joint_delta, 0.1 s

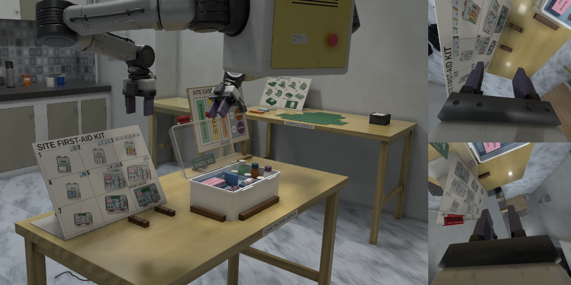R joints 67 39 -95 109 108 -50 128, 384 -45 328, -35 63 -69, -93 -32 17, 32. L joints 80 53 -102 121 74 -76 10, 420 234 348, 0 0 -100, -87 -50 0, 57. Torso joints 578. Base. Camera -896 827 588, 81 -54 -23, -55 -83 3

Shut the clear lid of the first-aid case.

R531433515411567450496528 L500500500500501500500500 B500500500
